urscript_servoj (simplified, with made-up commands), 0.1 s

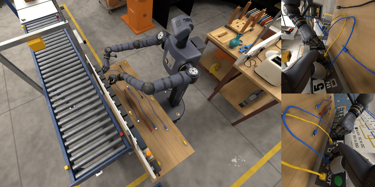R joints 41 41 -25 68 93 -63 -112, 674 -315 92, 67 8 -73, -5 100 7, 2, tips 16 35 124, 17 59 126, 6 45 63, -10 43 56, -22 42 51. L joints 88 -1 -114 71 42 -29 14, 642 -147 93, 65 10 -75, -14 99 1, 1, tips 17 -37 124, 16 -61 126, 7 -45 63, -10 -43 56, -22 -41 51. Torso joints 768. Base. Camera 629 674 1227, -16 -46 -87, -93 37 -2
right: servoj([0.7150, 0.7097, -0.4313, 1.1804, 1.6196, -1.0984, -1.9529])
right: rq_move(250)
right: set_thumb([0.016, 0.035, 0.124])
right: set_index([0.017, 0.059, 0.126])
right: set_middle([0.006, 0.045, 0.063])
right: set_ring([-0.010, 0.043, 0.056])
right: set_little([-0.022, 0.042, 0.051])
left: servoj([1.5350, -0.0110, -1.9862, 1.2327, 0.7370, -0.5092, 0.2423])
left: rq_move(253)
left: set_thumb([0.017, -0.037, 0.124])
left: set_index([0.016, -0.061, 0.126])
left: set_middle([0.007, -0.045, 0.063])
left: set_ring([-0.010, -0.043, 0.056])
left: set_little([-0.022, -0.041, 0.051])
set_torso([0.768])
set_base([0.000, 0.000, 0.0000])

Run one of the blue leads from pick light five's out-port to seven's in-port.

right: servoj([0.6930, 0.7245, -0.4209, 1.2114, 1.6255, -1.0922, -1.9438])
right: rq_move(255)
right: set_thumb([0.020, 0.071, 0.105])
right: set_index([0.023, 0.024, 0.106])
right: set_middle([0.007, 0.045, 0.063])
right: set_ring([-0.011, 0.043, 0.056])
left: servoj([1.5356, -0.0051, -1.9757, 1.2594, 0.7162, -0.5320, 0.2574])
left: rq_move(255)
left: set_thumb([0.020, -0.074, 0.104])
left: set_index([0.023, -0.022, 0.104])
left: set_ring([-0.010, -0.044, 0.055])
left: set_little([-0.021, -0.041, 0.052])
set_base([0.000, 0.000, 0.0014])
